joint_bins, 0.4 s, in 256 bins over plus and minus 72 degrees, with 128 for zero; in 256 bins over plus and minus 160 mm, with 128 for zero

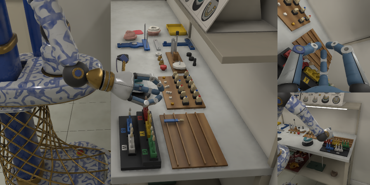R joints 95 36 26 118 81 55 -82, 410 -361 130, 93 10 -34, 24 -88 40, 13, tips 0 -15 146, 13 7 146, -13 7 146. Torso joints 455. Base. Camera 285 -1126 596, 8 85 -52, 100 -8 0

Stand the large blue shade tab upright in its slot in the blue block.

80 121 108 114 87 86 200 27 128 128 128 128 128 128 128 128 128 128 128 128 128
